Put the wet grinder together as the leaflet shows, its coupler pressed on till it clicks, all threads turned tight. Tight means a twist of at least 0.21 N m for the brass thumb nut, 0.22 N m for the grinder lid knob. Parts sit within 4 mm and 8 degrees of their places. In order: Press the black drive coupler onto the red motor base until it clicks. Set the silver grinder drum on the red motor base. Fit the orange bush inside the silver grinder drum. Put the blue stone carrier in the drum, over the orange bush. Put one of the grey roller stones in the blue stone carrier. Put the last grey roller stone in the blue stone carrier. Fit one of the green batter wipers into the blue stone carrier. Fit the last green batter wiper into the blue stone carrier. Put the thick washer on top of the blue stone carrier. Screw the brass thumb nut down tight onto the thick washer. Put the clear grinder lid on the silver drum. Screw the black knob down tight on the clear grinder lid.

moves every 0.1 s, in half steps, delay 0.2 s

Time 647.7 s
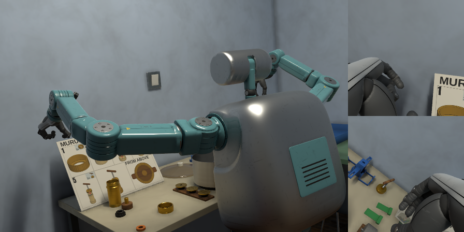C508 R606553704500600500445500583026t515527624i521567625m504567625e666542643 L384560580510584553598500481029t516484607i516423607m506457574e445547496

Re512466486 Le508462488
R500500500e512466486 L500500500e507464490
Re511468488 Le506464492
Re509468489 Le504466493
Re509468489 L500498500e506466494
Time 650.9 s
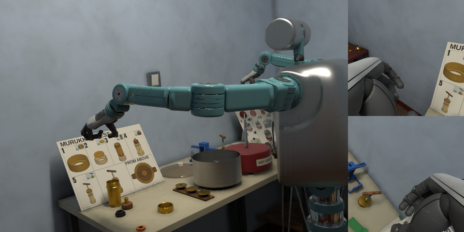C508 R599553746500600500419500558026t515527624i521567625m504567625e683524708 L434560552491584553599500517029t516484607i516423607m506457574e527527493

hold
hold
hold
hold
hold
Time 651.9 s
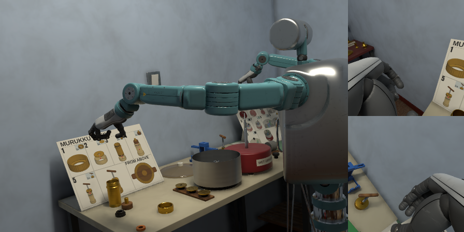C508 R598552749500600500417500556026t515527624i521567625m504567625e683524711 L438560550489584553598500519029t516484607i516423607m506457574e531528494

L500604490
L499612491
L497612492
L499612496
L501612497e482522524
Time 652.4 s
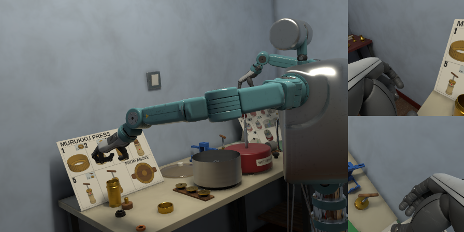C508 R598552749500600500417500556026t515527624i521567625m504567625e683524711 L438585549490584553598500519029t516484607i516423607m506457574e531534494

L501612502e478526532
L501606504e477530537
L500592507e480532538
L498570508e484530533
L499540506e490518521
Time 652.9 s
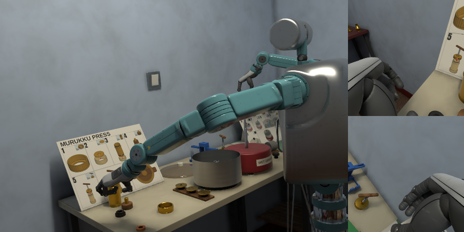C508 R598552749500600500417500556026t515527624i521567625m504567625e683524711 L439613549490584553598500519029t516484607i516423607m506457574e526541502

L499514503
hold
hold
hold
hold
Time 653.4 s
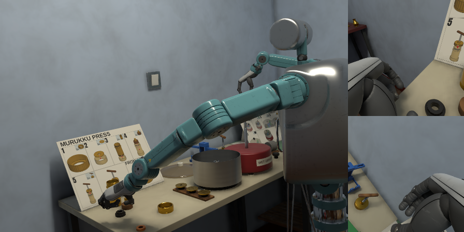C508 R598552749500600500417500556026t515527624i521567625m504567625e683524711 L439621550490584553598500519029t516484607i516423607m506457574e524543505

hold
hold
L497500499
hold
L500500500
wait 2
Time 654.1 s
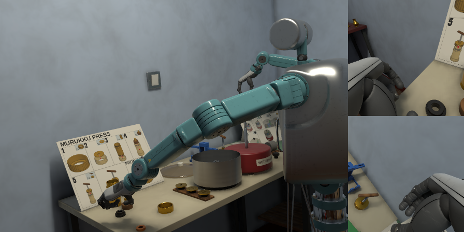C508 R598552749500600500417500556026t515527624i521567625m504567625e683524711 L438620550490584553598500519029t516484607i516423607m506457574e524543505

L501512519
L500524536
L500532546501500502500
L498534543
L498532533
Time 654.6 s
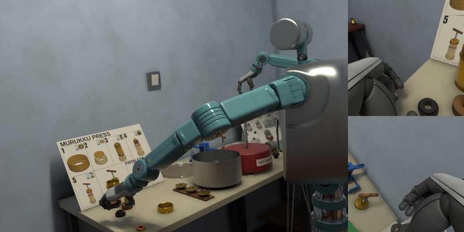C508 R598552749500600500417500556026t515527624i521567625m504567625e683524711 L439624556489584554598500519029t516484607i516423607m506457574e523547508

L496528527t500498500i500503500
L496526519t501495500i501505500
L495524518
L497516509t501496500i501505500
Lt500497500i500505500
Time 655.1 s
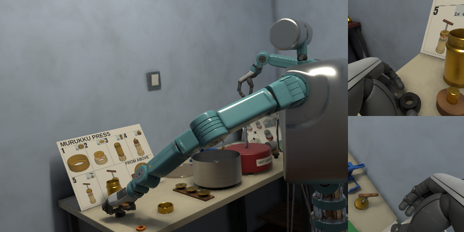C508 R598552749500600500417500556026t515527624i521567625m504567625e683524711 L438632563489584554598500520024t516480607i517427607m506457574e522553515

Lt500498500i500505500
L500500500t500501500i499500500
Lt500499499i500503499m500500499
Lt500494498i501507497m500500497
Lt501490497i502511496
Lm500500497
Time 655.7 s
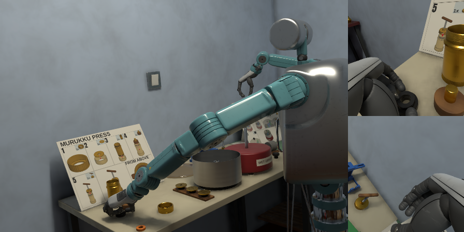C508 R598552749500600500417500556026t515527624i521567625m504567625e683524711 L438633563489584554598500520020t517479607i517430608m506456573e522554516

Lt501490497i502512496m500500497
Lm500500497
Lm500500497
Lt500489496m500500497
hold
Lm500500497
hold
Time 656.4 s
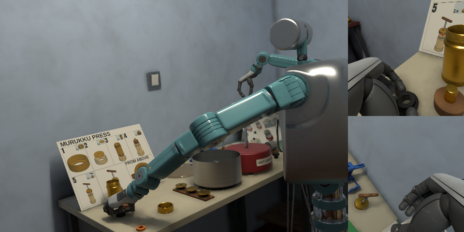C508 R598552749500600500417500556026t515527624i521567625m504567625e683524711 L438632563489584554598500520020t517479607i517431608m506456567e522554516

L503486501m500500497
L505462504
L519442511500504500500
L541434525500510500500m500499499e514460449
L561432536500514500500
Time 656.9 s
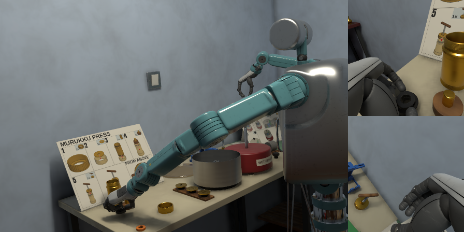C508 R598552749500600500417500556026t515527624i521567625m504567625e683524711 L439626564490584554598500519020t517478607i517430608m506456563e523551511

L574434544500518500500
L579436548500520500500
L581438552502520499500
L583444555501520497500
L582446560501520497500
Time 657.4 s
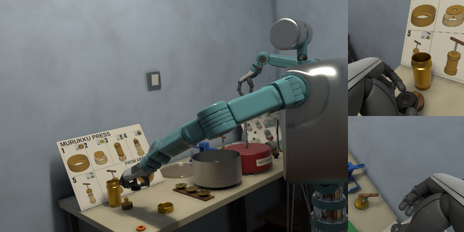C508 R598552749500600500417500556026t515527624i521567625m504567625e683524711 L458609575497584555600501504021t517478607i517430608m506455563e528543499

L581452563499520498500
L581454566500520500500
L580456569502520499500e493488507
L579460570502520499500e489488512
L580462572500520500500e484492523
